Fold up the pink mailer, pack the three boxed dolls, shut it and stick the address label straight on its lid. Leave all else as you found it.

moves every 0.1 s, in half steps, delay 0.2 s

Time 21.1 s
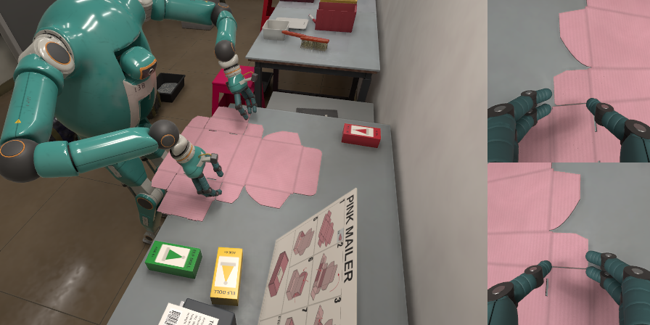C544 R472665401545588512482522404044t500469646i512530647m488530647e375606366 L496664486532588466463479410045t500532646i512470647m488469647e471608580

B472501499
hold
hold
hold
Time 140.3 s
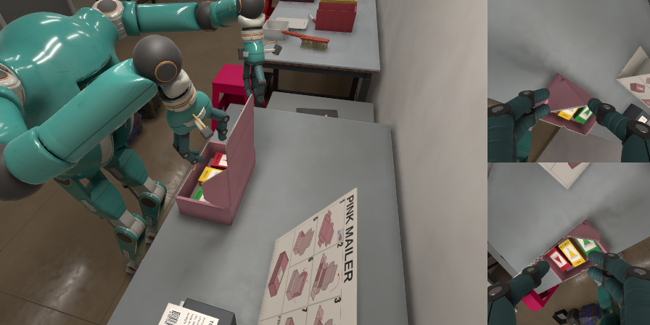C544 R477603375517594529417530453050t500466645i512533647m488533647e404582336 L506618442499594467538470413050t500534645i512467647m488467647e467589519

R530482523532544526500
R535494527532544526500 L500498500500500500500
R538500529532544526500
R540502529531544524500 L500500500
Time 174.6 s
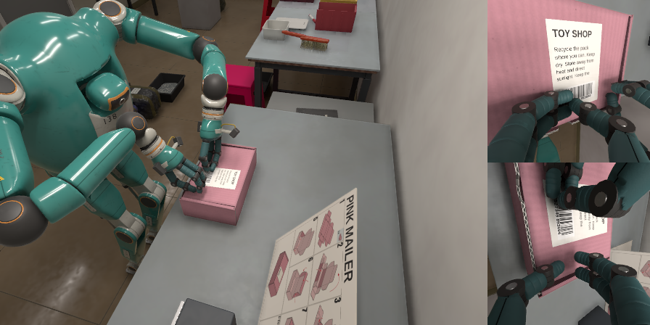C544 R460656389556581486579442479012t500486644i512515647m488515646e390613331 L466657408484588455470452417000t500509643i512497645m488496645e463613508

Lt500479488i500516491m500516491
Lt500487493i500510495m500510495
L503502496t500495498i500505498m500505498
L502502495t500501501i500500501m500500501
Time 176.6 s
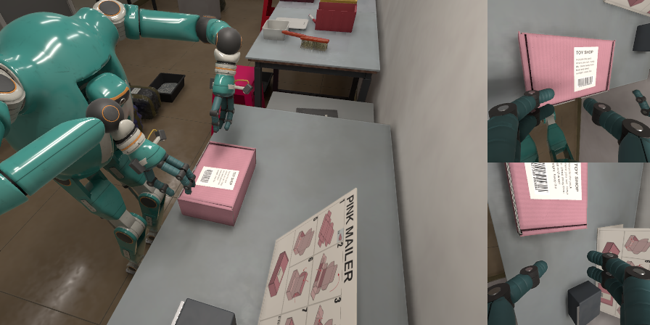C544 R454637371552584487582446479050t500464646i512532647m488532646e376593321 L476634429484588455470452418037t500528645i512473647m488473647e465601524

R498502501 L500502500
hold
L499504503
hold
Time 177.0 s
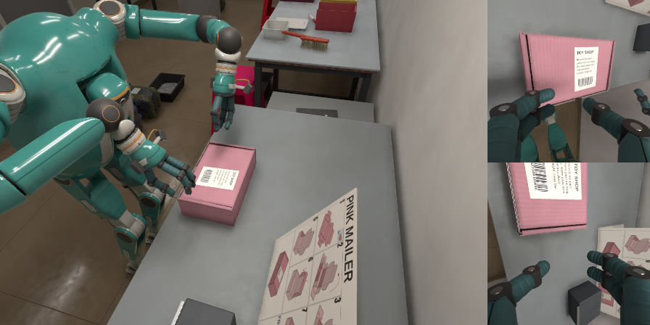C544 R454637371551585487582447478048t500466646i512532647m488532646e376593321 L476634429483588455470452418036t500527645i512474647m488474647e465601524

hold
hold
hold
hold
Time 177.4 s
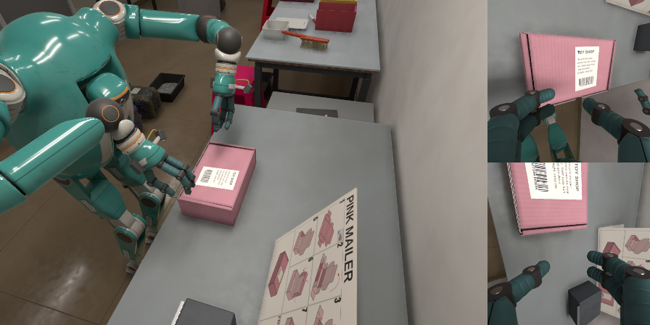C544 R454637371551585487582447478048t500466646i512532647m488532646e376593321 L476634429483588455470452418036t500527645i512474647m488474647e465602525

hold
hold
hold
hold
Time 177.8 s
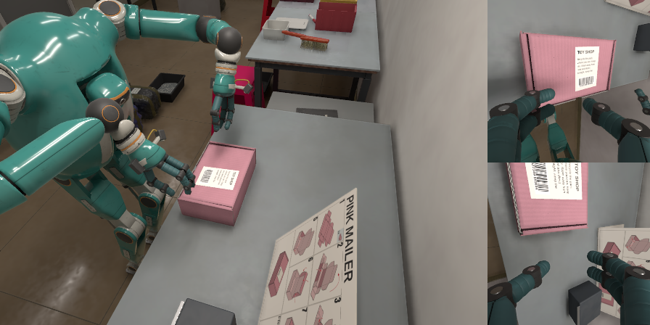C544 R454637371551585487582447478048t500466646i512532647m488532646e376593321 L476634429483588455470452418036t500527645i512474647m488474647e465602525

hold
hold
hold
hold
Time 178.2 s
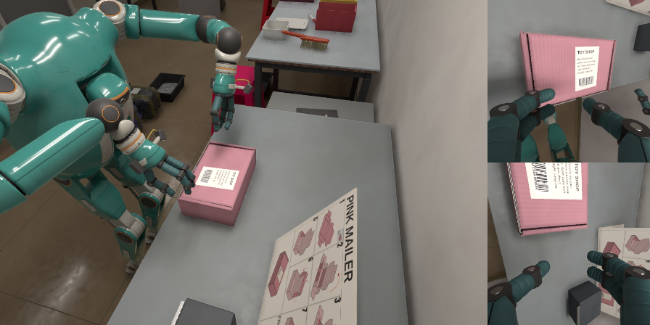C544 R454637371551585487582447478048t500466646i512532647m488532646e376593321 L476634429483588455470452418036t500527645i512474647m488474647e465602525

done
